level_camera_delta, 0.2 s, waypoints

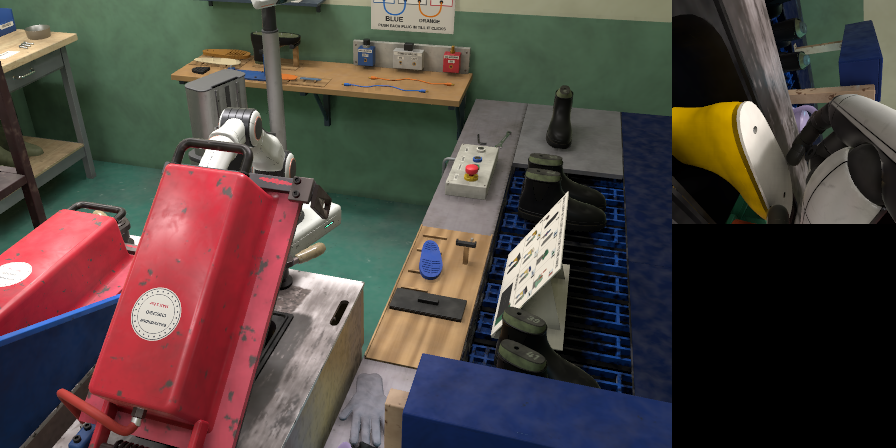R -278 978 1083, -21 75 -63, 95 1 -31, 31, tips 20 31 157, 23 103 158, 9 64 89, -14 61 80, -31 60 72. Base. Camera 1947, -2 52 85, 100 3 0

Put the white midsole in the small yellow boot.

R500504500499500500484t502506499i501494498m500500500r500500500l501500500 B500500500
